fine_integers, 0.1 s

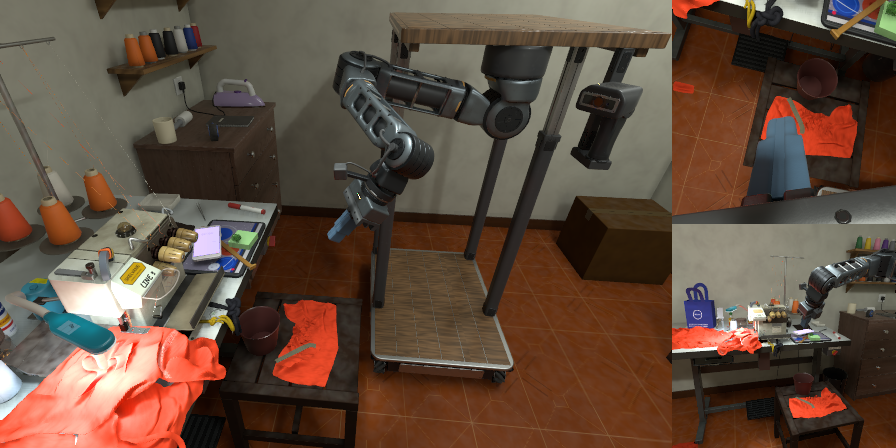R 690 -408 947, 0 -58 -81, -91 -34 24, 0. Camera 1309 -358 1376, -84 -7 -54, -9 100 1
68968,-40799,94737,21743,-13999,4527,0

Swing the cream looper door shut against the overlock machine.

69310,-45974,92753,21180,-15147,4886,49
